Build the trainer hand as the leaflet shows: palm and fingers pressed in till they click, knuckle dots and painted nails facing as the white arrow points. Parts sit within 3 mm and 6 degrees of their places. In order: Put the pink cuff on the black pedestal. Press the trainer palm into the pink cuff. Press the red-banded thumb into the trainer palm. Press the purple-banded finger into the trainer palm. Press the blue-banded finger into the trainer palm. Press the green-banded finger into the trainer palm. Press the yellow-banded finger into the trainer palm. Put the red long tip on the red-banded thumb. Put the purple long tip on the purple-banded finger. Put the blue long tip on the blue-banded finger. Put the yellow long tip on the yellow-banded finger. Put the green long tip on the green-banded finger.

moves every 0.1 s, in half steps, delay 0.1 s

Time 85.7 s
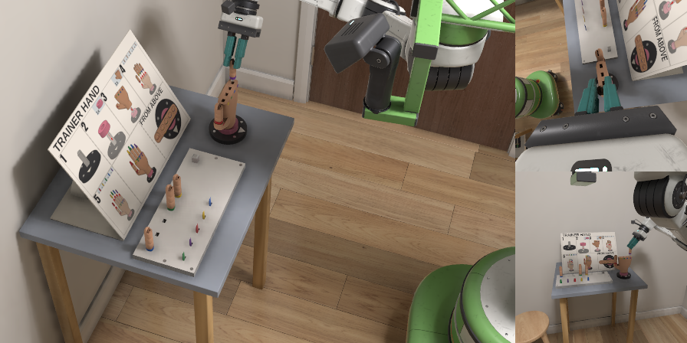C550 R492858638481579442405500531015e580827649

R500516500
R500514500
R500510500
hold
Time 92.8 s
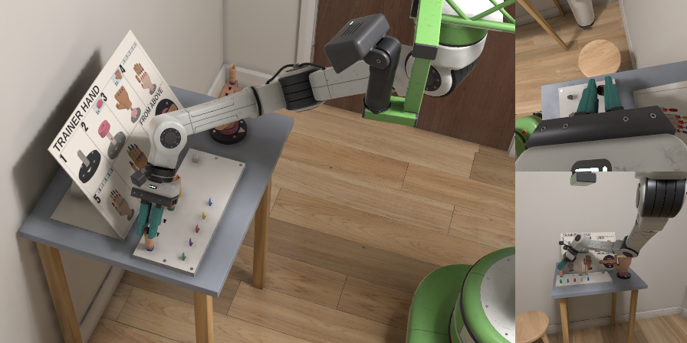C550 R447890532480577439405500531016e534842604

R502482502
R502464506
R506448512
R515430534
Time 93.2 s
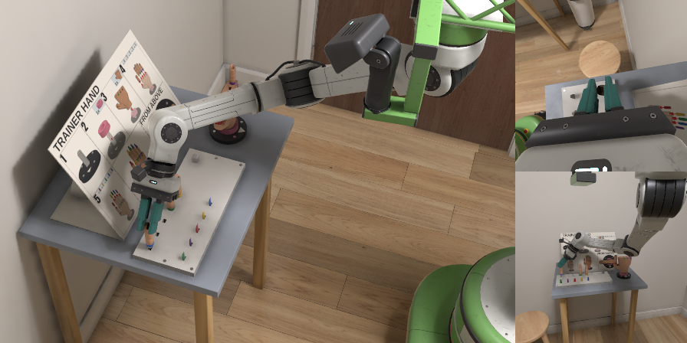C550 R448885533480577439405500531016e533840606

R526422559
R532424579
R537432587
R539438591
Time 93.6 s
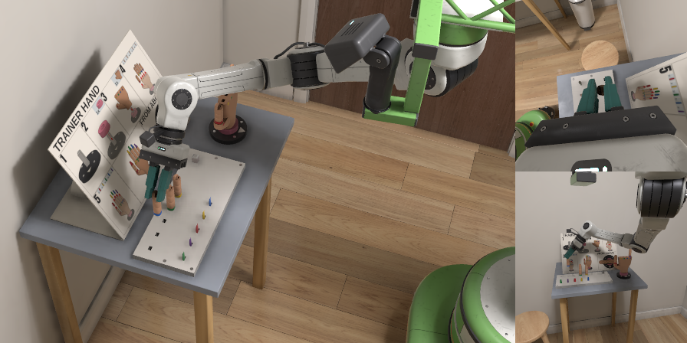C550 R453870546479577439405499531016e538836616

R541442593e546492553
R541448595
R541452597
R541454601
